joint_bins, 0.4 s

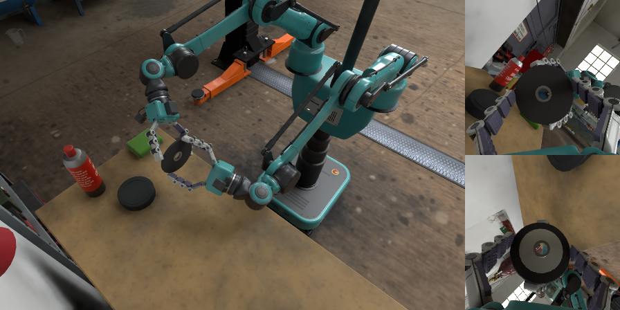R joints 11 59 103 56 74 54, 850 -128 175, 41 73 -54, -80 0 -60, 110. L joints -5 79 117 106 66 -42, 853 -119 186, 33 -91 24, -61 -1 79, 110. Torso joints 262. Camera 1133 321 829, -48 -40 -78, -65 76 1

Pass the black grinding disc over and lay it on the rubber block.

128 129 127 128 128 128 222 128 124 138 128 128 128 255 128
